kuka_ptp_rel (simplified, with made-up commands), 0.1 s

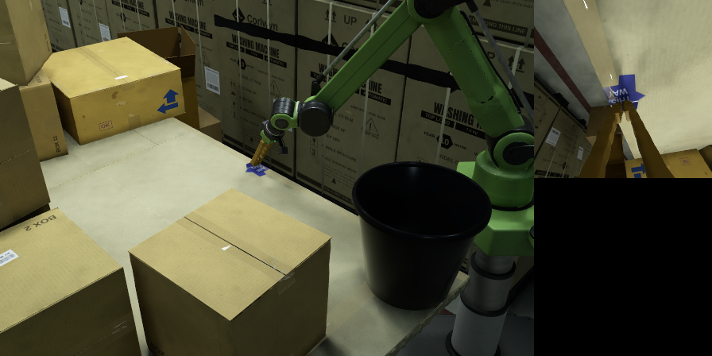R joints 9 35 141 -19 65 -138, 810 -190 948, 37 -35 -86, 71 70 2, 0. Torso joints 298. Camera 712 1433 1912, 3 -84 -54, -100 -3 -2

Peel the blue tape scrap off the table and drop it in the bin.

PTP_REL {A1 -0.13, A2 -0.47, A3 -0.13, A4 -0.03, A5 0.07, A6 0.13}
GRIP(0.0)
